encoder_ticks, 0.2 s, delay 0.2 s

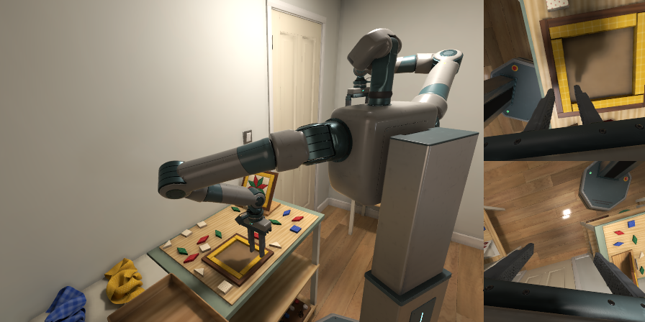R joints -26 122 39 110 120 -88 37, 488 -409 532, 0 0 -100, 0 100 0, 128. L joints 67 69 -121 138 41 -65 18, 286 337 66, 0 0 -100, 91 42 0, 42. Torso joints 840. Base. Camera -470 687 763, 88 -36 -32, -39 -92 -6
1756,3441,2489,3299,3414,1047,2471,128,2811,2829,666,3622,2517,1307,2257,42,840,0,0,2048

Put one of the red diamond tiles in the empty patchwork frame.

1756,3440,2489,3300,3414,1046,2472,128,2854,2628,727,3611,2619,1210,2381,42,840,0,0,2048
